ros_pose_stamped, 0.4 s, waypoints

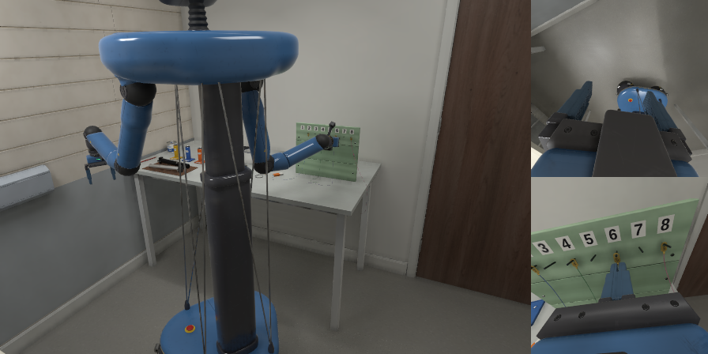R 168 -772 231, 50 -83 -23, -85 -52 0, 2. L 560 349 134, 0 0 -100, 0 -100 0, 94. Base. Camera -1175 468 716, 80 -48 -36, -52 -85 -2
right_pose: {position: {x: 0.1678, y: -0.7717, z: 0.2310}, orientation: {x: 0.683, y: -0.383, z: 0.542, w: 0.307}}
right_gripper: {position: 0.0019}
left_pose: {position: {x: 0.5604, y: 0.3488, z: 0.1336}, orientation: {x: 1.000, y: 0.000, z: 0.000, w: 0.000}}
left_gripper: {position: 0.0940}
base: {forward: 0.0000, left: 0.0000, turn_left: 0.000}

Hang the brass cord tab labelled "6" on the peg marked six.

right_pose: {position: {x: 0.1745, y: -0.7833, z: 0.2270}, orientation: {x: 0.683, y: -0.383, z: 0.541, w: 0.307}}
right_gripper: {position: 0.0000}
left_pose: {position: {x: 0.5604, y: 0.3487, z: 0.1336}, orientation: {x: 1.000, y: 0.000, z: 0.000, w: 0.000}}
base: {forward: -0.0002, left: 0.0001, turn_left: 0.000}
